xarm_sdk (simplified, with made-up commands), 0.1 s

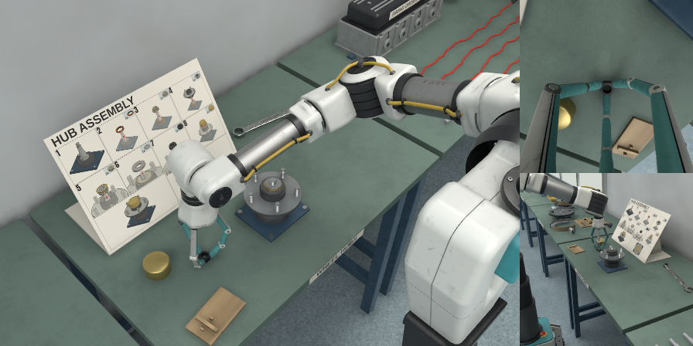R 521 80 13, 0 0 -100, -100 -9 0, 19, tips 0 -15 199, 15 9 199, -13 8 199. Base. Camera -103 490 1043, 51 -48 -72, -68 -73 0
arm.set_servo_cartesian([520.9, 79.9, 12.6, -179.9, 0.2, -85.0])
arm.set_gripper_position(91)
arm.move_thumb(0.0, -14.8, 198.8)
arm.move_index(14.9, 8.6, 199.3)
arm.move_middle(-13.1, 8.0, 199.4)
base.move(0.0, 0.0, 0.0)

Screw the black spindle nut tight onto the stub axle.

arm.set_servo_cartesian([520.7, 79.6, 14.5, -179.9, 0.2, -85.0])
arm.set_gripper_position(115)
arm.move_thumb(0.0, 10.3, 188.3)
arm.move_index(-18.7, -10.8, 182.2)
arm.move_middle(20.4, -12.1, 181.5)
